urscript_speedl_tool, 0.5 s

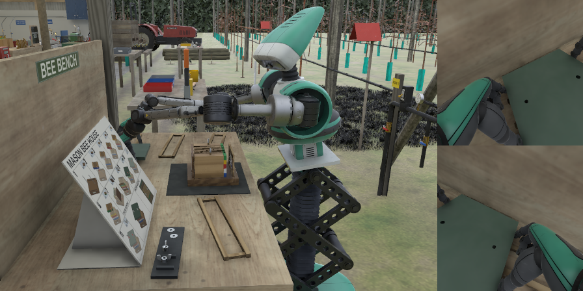R -401 527 1670, 1 97 -25, -100 0 -3, 69, tips 9 -10 123, 11 104 123, 6 43 75, -10 40 66, -21 39 60. L -394 527 1482, -2 97 26, 100 1 6, 70, tips 9 11 122, 12 -103 124, 6 -44 74, -10 -40 66, -22 -39 60. Base. Camera 547, 0 30 95, 100 0 0

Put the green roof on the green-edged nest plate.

speedl(in_tool([0.005, 0.000, 0.001, 0.00, 0.00, 0.00]), a=5) # right
rq_move(73) # right
set_thumb([0.016, 0.000, 0.000]) # right
set_index([0.007, 0.001, 0.001]) # right
set_middle([0.000, 0.000, 0.000]) # right
set_ring([0.000, 0.000, 0.000]) # right
set_little([0.000, 0.000, 0.000]) # right
speedl(in_tool([0.004, 0.000, 0.000, 0.00, 0.00, 0.00]), a=5) # left
rq_move(77) # left
set_thumb([0.015, -0.004, 0.000]) # left
set_index([0.003, -0.001, -0.001]) # left
set_middle([0.000, 0.000, 0.000]) # left
set_ring([0.000, 0.000, 0.000]) # left
set_little([0.000, 0.000, 0.000]) # left
set_base([0.000, 0.000, 0.000])
